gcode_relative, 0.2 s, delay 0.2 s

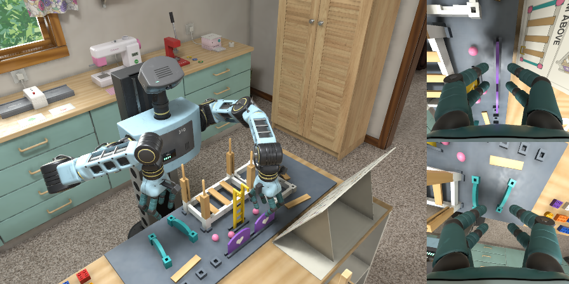R 411 -265 200, 0 0 -100, 26 -96 0, 36, tips 19 -26 131, 19 27 131, -19 26 131, -19 -26 131. L 574 36 112, 0 0 -100, 100 -1 0, 30, tips 19 23 131, 19 -23 131, -19 -23 131, -19 23 131. Base. Camera 1069 -591 923, -63 53 -57, 66 75 -4

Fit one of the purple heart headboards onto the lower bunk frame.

T1 G91 G1 X0.1 Y-0.5 Z0.5 A0.0 B0.0 C0.0 S35.6
T2 G91 G1 X-0.1 Y0.1 Z-2.3 A0.0 B0.0 C0.0 S27.4
T2 M100 (thumb) 0.0 -2.6 0.0
T2 M100 (index) 0.0 2.3 0.2
T2 M100 (middle) 0.0 2.1 0.0
T2 M100 (ring) 0.0 -2.1 0.0
